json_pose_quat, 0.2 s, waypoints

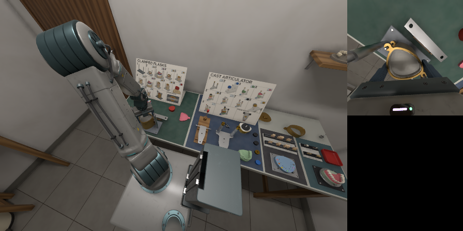R 251 -300 91, 0 -1 -100, -74 -68 0, 91. Base. Head -74 54. Camera -56 79 733, 17 -57 -80, -96 -28 0
{"arm": {"position": [0.251, -0.300, 0.091], "rotation": [0.002, 0.916, -0.402, 0.002], "gripper": 0.091}, "base": [0.000, 0.000, 0.000], "head": [-1.283, 0.934]}

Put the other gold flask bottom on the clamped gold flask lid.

{"arm": {"position": [0.251, -0.300, 0.089], "rotation": [0.002, 0.916, -0.401, 0.003], "gripper": 0.080}}
